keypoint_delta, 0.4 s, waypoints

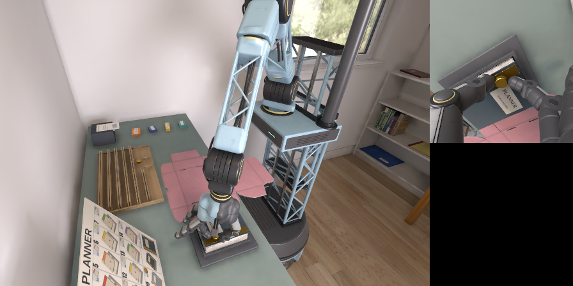R 23 634 447, -5 100 1, -98 -5 20, 21, tips 0 -23 175, 30 110 169, 0 21 178, -30 103 172. Base. Camera 717, 2 55 84, 100 -3 0

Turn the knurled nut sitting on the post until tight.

R499500506499500524505499455t500499500i500516487m500501500r500521485
